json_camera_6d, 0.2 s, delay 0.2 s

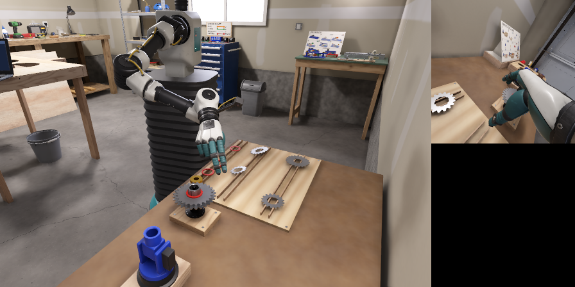R 20 62 728, 23 97 7, -10 9 -99, 96, tips 15 -9 124, 23 103 125, 6 102 125, -10 40 66, -22 39 59. Base. Camera 1300, 0 -90 -44
{"arm": {"position": [0.020, 0.062, 0.728], "rotation": [0.967, -0.223, -0.120, -0.101, 0.095, -0.990], "gripper": 0.096, "thumb": [0.015, -0.009, 0.124], "index": [0.023, 0.103, 0.125], "middle": [0.006, 0.102, 0.125], "ring": [-0.010, 0.040, 0.066], "little": [-0.022, 0.039, 0.059]}, "base": [0.000, 0.000, 0.000]}

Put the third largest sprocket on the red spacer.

{"arm": {"position": [0.072, 0.047, 0.766], "rotation": [0.947, -0.268, 0.177, 0.172, -0.041, -0.984], "gripper": 0.096, "thumb": [0.015, -0.009, 0.124], "index": [0.023, 0.103, 0.125], "middle": [0.006, 0.102, 0.125], "ring": [-0.010, 0.040, 0.066], "little": [-0.021, 0.039, 0.059]}, "base": [0.000, 0.000, 0.000]}
